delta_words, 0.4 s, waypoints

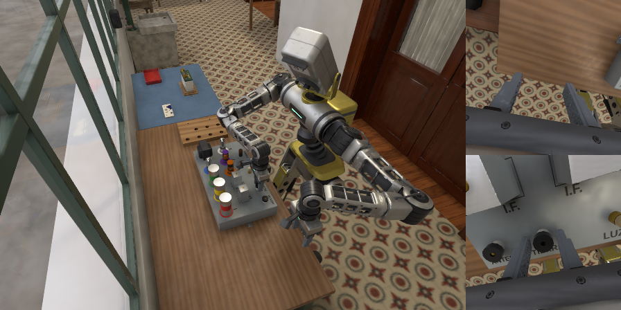R 96 935 798, 0 100 0, -28 0 96, 37. L 206 813 480, 0 100 0, -33 0 95, 60. Base. Camera 1020, -1 69 73, 100 2 0

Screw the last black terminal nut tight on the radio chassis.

R up 1 ccw 52 L right 0 B500500500
